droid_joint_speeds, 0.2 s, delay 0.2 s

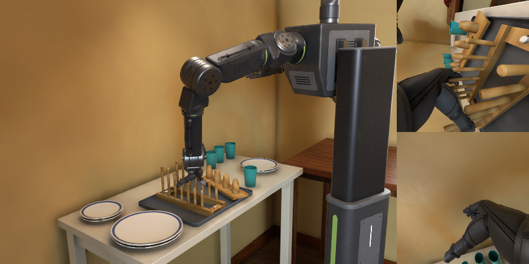R joints 33 28 -17 101 -103 54 -132, 580 -85 1252, -3 96 -29, 100 4 0, 81, tips 13 -10 103, 18 89 104, 3 90 105, -11 90 102, -24 88 86. L joints -34 81 -36 95 -120 -29 127, 296 445 887, 58 26 -77, -43 90 -2, 81, tips 2 8 101, 20 -94 101, 4 -85 102, -11 -100 96, -23 -97 79. Torso joints 910. Base. Camera -861 1039 1386, 85 -48 -23, -49 -87 -3

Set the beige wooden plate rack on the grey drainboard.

[0.00, 0.00, 0.00, 0.00, 0.00, 0.00, 0.00, 0.00, 0.000, 0.000, 0.000, 0.000, 0.000, 0.000, 0.000, 0.000, 0.000, 0.000, 0.000, 0.000, 0.000, 0.000, 0.000, -0.35, 0.06, 0.13, 0.14, 0.48, -0.54, -0.75, 0.00, 0.008, 0.029, -0.008, -0.003, -0.022, -0.014, 0.000, -0.030, -0.002, 0.000, -0.021, -0.013, -0.005, -0.012, -0.009, 0.000, 0.000, 0.000, 0.00]
